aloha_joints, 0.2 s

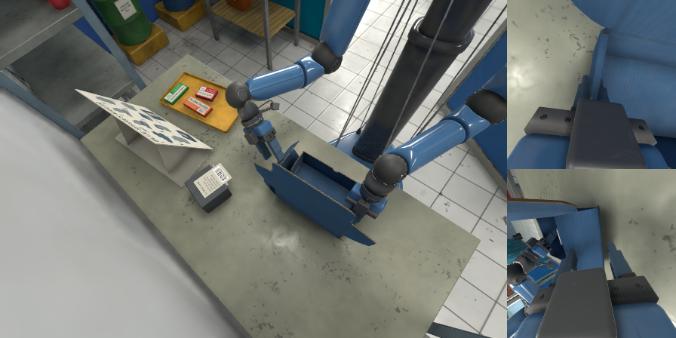R joints 25 10 94 42 -106 -10, 497 -253 117, 18 62 -76, 0 -77 -63, 59. L joints -25 3 91 -11 -69 23, 523 53 28, 47 -2 -88, -6 -100 -1, 13. Torso joints 785. Base. Camera 791 -15 820, -28 -34 -90, -57 81 -13
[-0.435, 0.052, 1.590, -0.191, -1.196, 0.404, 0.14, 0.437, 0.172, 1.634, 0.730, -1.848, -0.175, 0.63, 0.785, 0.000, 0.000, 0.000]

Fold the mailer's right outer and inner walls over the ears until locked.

[-0.434, 0.054, 1.573, -0.188, -1.180, 0.402, 0.07, 0.490, 0.210, 1.472, 0.889, -1.844, -0.240, 0.71, 0.785, 0.000, 0.000, 0.000]
